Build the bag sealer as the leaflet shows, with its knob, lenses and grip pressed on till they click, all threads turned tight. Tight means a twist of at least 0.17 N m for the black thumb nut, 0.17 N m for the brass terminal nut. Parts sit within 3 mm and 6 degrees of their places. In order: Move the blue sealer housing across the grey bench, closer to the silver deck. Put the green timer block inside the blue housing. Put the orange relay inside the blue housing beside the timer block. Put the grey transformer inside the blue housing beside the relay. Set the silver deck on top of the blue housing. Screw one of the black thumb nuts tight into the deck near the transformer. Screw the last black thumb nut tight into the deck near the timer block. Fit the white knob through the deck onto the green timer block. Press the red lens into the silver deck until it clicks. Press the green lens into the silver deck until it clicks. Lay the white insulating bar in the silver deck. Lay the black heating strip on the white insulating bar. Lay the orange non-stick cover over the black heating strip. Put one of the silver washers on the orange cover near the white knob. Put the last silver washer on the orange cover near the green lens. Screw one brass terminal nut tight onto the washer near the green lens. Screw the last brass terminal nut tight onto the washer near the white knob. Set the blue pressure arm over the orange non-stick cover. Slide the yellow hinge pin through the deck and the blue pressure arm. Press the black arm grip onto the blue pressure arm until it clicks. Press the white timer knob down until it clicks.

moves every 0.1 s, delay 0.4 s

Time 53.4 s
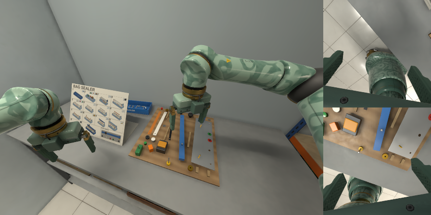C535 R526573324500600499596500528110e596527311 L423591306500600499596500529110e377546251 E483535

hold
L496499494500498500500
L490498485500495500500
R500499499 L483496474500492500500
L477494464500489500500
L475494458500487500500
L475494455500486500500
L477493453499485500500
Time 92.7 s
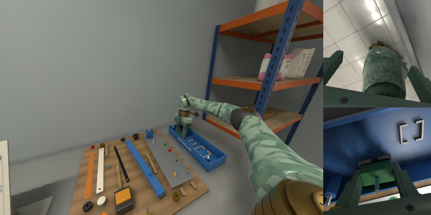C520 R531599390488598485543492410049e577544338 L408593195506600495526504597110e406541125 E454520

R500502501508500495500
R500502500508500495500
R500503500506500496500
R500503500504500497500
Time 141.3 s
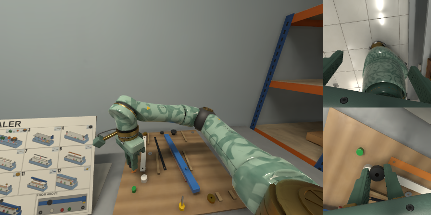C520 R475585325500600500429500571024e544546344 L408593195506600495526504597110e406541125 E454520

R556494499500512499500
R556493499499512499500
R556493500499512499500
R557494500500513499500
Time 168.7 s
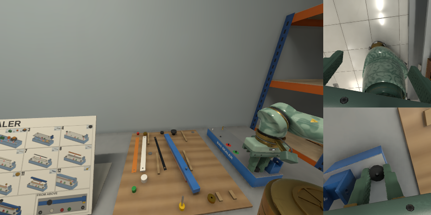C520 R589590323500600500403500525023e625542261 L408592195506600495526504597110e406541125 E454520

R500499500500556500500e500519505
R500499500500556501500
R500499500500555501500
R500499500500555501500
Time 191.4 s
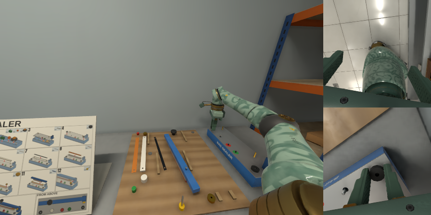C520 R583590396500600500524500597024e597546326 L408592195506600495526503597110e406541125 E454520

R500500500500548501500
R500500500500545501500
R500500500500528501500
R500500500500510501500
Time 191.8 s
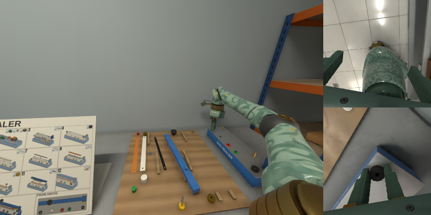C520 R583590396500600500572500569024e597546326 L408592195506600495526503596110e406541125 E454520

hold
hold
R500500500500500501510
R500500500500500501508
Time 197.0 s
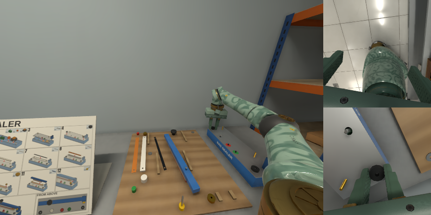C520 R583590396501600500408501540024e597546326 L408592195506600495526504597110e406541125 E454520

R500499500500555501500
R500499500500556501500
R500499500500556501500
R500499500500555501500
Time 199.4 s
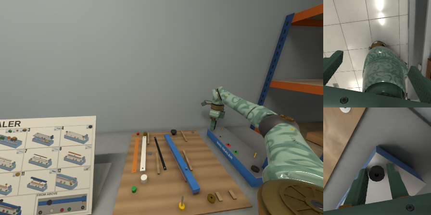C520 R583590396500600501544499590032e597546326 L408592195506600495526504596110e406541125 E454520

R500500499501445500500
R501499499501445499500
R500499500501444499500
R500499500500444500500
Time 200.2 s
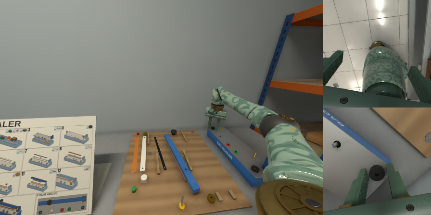C520 R583589396500600500406500535032e597546326 L408592195506600495526504597110e406541125 E454520

R500500500501445500500
R500500500500444499500
R500499500500444499500
R500499499501445500500
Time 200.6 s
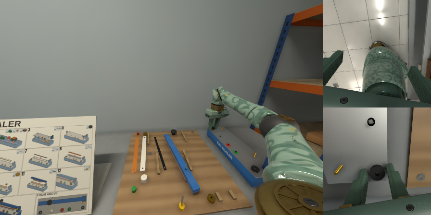C520 R583590396500600501411500454032e597546326 L408592195506600495526504597110e406541125 E454520

R501500499501445500500
R501499500500457500500
R500499500500479500500
hold
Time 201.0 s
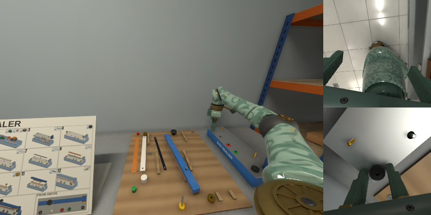C520 R583589396500600501475501403032e597546326 L408592195506600495526504596110e406541125 E454520

hold
R500500500500500500468
hold
hold
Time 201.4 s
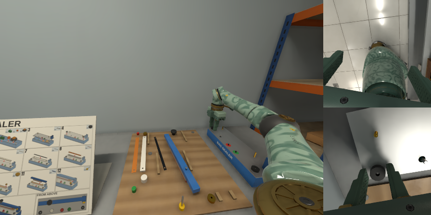C520 R583589396500600501514501401032e597546326 L408592195506600495526504596110e406541125 E454520

hold
R500500500500513500500
R500500500500535500500
R500500500499550500500
R500500500499555500500
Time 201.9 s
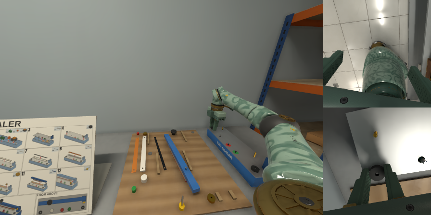C520 R583589396500600501514501401024e597546326 L408592195506600495526503597110e406541125 E454520

R500500500500555501500
R500500500500555501500
R500500500499556501500
R500500500499556501500
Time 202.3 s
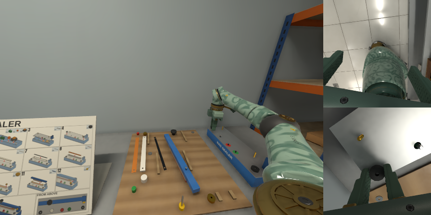C520 R583589396501600501460501408024e597546326 L408592195506600495526503597110e406541125 E454520

R500500500499556501500
R500500500500555501500
R500500500500555501500
R500500500500556501500
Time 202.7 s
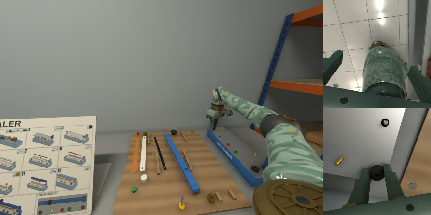C520 R583589396501600501405501468024e597546326 L408592195506600495526503597110e406541125 E454520

R500500500500556501500
R500500500500556502500
R500499500500555502500
R500499500500555501500
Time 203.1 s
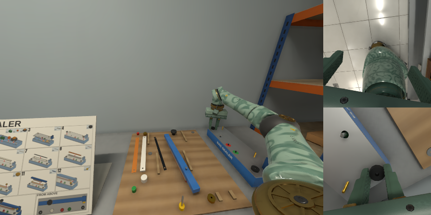C520 R583589396501600501413501549024e597546326 L408592195506600495526504597110e406541125 E454520

R500499500500556501500
R500499500500556501500
R500499500500555501500
R500499500499556501500
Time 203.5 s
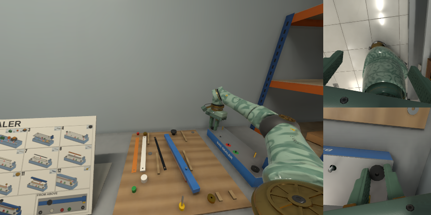C520 R583589396501600501478500598024e597546326 L408592195506600495526504596110e406541125 E454520

R500499500499556501500
R500499500500555501500
R500499500500543501500
R500499500500521501500
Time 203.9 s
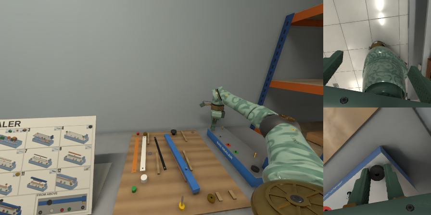C520 R583589396501600501558499582024e597546326 L408592195506600495526504596110e406541125 E454520

R500499500500506501500
hold
hold
R500499500500499501510
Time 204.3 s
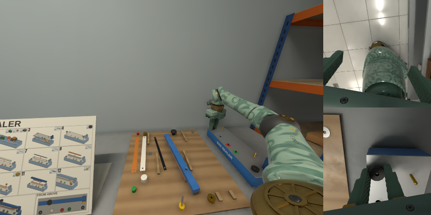C520 R583589396501600501597499526024e597546326 L408592195506600495526504597110e406541125 E454520

R500499500500499501508
hold
hold
R500500500500488500500
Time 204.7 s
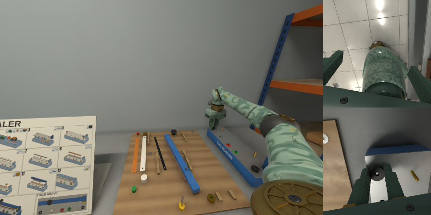C520 R583589396501600501597499524024e597546326 L408592195506600495526504597110e406541125 E454520

R500500500500466500500
R500500500500450500500
R501499499501445500500
R501499499501444499500
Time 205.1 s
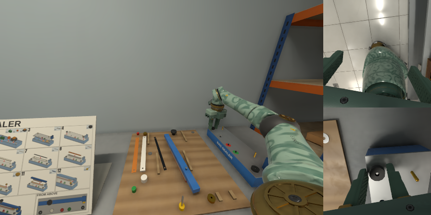C520 R583589396500600501596499527032e597546326 L408592195506600495526504597110e406541125 E454520

R500499499501444499500
R500500500500444500500
R501500500500444500500
R500500500501444499500
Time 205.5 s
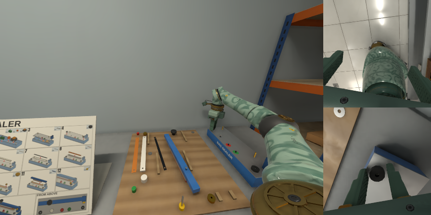C520 R583589396500600501554499584032e597546326 L408592195506600495526504596110e406541125 E454520

R500499500501444499500
R500499500500445500500
R500500500500445500500
R501500500501444500500
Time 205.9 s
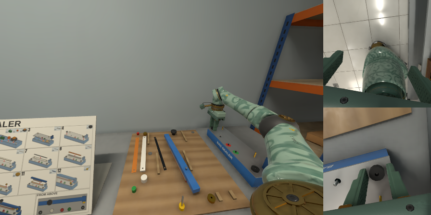C520 R583590396500600500473500596032e597546326 L408592195506600495526504596110e406541125 E454520

R501499499501444500500
R500499499501445500500
R500499500501445500500
R500499500501444499500
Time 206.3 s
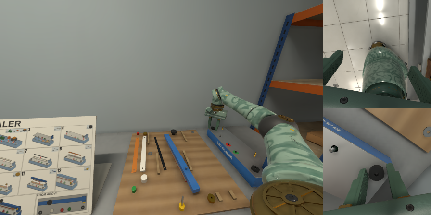C520 R583590396501600500411500545032e597546326 L408592195506600495526504596110e406541125 E454520

R500499500500444499500
R500499500500445500500
R500500500500445500500
R501500499501445500500
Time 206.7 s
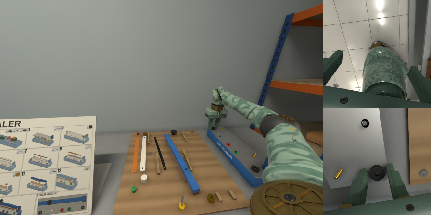C520 R583589396500600501407501464032e597546326 L408592195506600495526504597110e406541125 E454520

R501500499501444500500
R500499500500457500500
R500499500500479500500
hold
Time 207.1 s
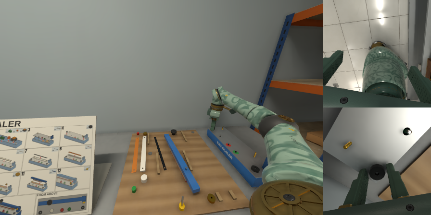C520 R583589396501600500464501407032e597546326 L408592195506600495526504596110e406541125 E454520

hold
R500500499500500500468
R500500500
hold
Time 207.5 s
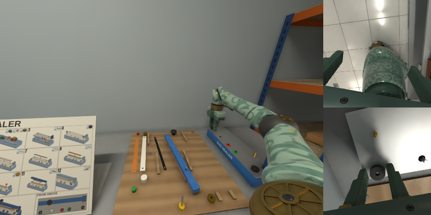C520 R583589396500600501514501401032e597546326 L408592195506600495526504596110e406541125 E454520

hold
R500499500500513500500
R500499500500535500500
R500499500500550500500
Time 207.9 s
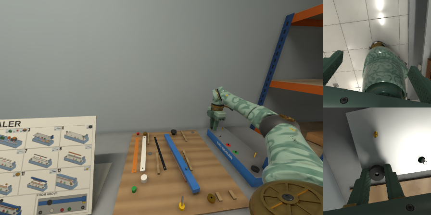C520 R583589396500600501514500401024e597546326 L408592195506600495526503597110e406541125 E454520

R500499500500556500500
R500499500499556501500
R500499500499556501500
R500499500500556501500
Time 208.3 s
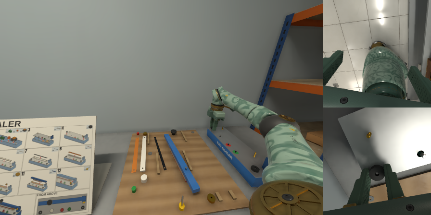C520 R583589396501600501481501402024e597546326 L408592195506600495526504597110e406541125 E454520

R500499500500556501500
R500499500499557501500
R500499500499556501500
R500499500500556501500
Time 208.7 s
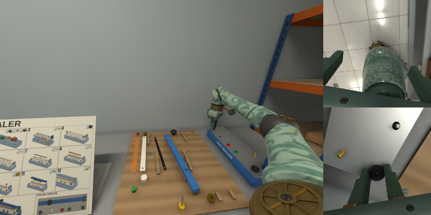C520 R583589396501600501414501448024e597546326 L408592195506600495526503597110e406541125 E454520

R500499500500556501500
R500499500500556501500
R500499500500555501500
R500499500500555501500
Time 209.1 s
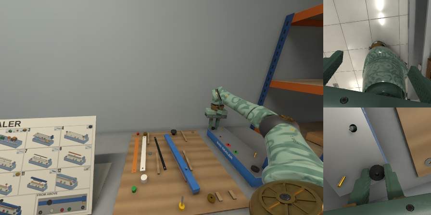C520 R583589396501600501404501530024e597546326 L408592195506600495526504597110e406541125 E454520

R500499500500556501500
R500499500500556501500
R500499500500556501500
R500499500500555501500
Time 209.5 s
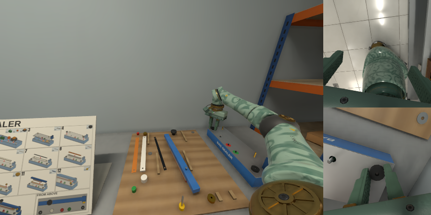C520 R583589396501600501458500591024e597546326 L408592195506600495526504597110e406541125 E454520

R500499500500555501500
R500499500500556501500
R500499500500556501500
R500499500500543501500
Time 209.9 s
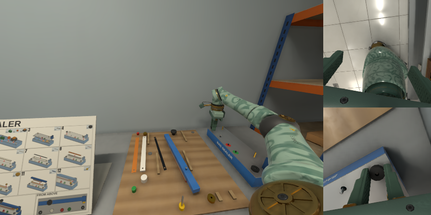C520 R583589396501600501539499592024e597546326 L408592195506600495526504597110e406541125 E454520

R500499500500521501500
hold
hold
R500499500500500501510
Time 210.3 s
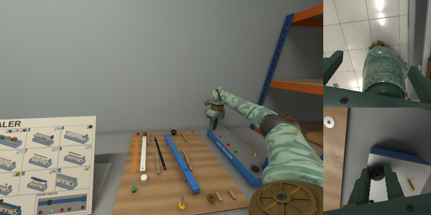C520 R583589396501600501594498535024e597546326 L408592195506600495526504596110e406541125 E454520

R500499500500500501508
R500499500
hold
R500499500500496500500
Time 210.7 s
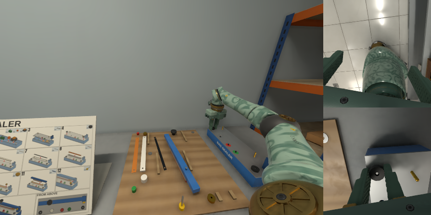C520 R583589396501600501597498525024e597546326 L408592195506600495526504597110e406541125 E454520

R500500500500476500500
R500500500500456500500
R500499499500447500500
R500499499501445500500
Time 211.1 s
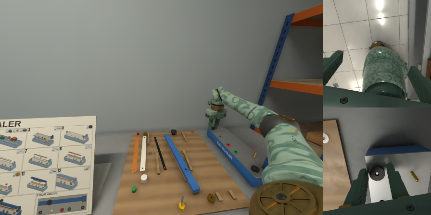C520 R583589396501600501597499525032e597546326 L408592195506600495526504597110e406541125 E454520

R501499500501444500500
R501500500501444499500
R500500500501444499500
R500499499500444499500
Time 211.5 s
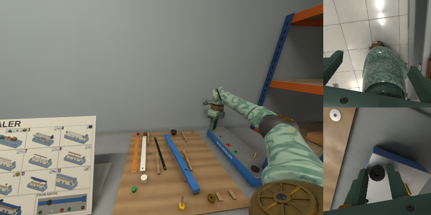C520 R583589396500600500562500578032e597546326 L408592195506600495526504596110e406541125 E454520

R500499499500445500500
R500500500500445500500
R501500500501444500500
R500499500501444500500
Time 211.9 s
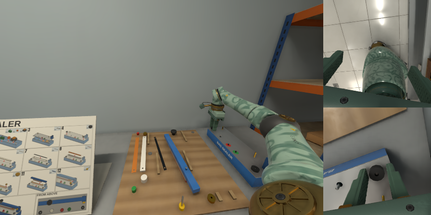C520 R583589396501600501482499598032e597546326 L408592195506600495526504597110e406541125 E454520

R501499500501444499500
R500500500501445500500
R500499500500445500500
R500499500500444500500
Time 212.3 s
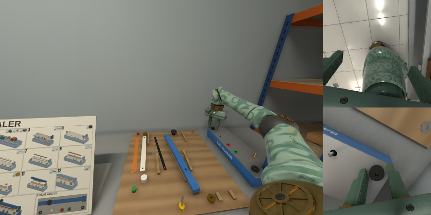C520 R583589396500600501415500553032e597546326 L408592195506600495526504596110e406541125 E454520

R500500500501444500500
R501499499501445500500
R501499499501445499500
R500500500501444499500
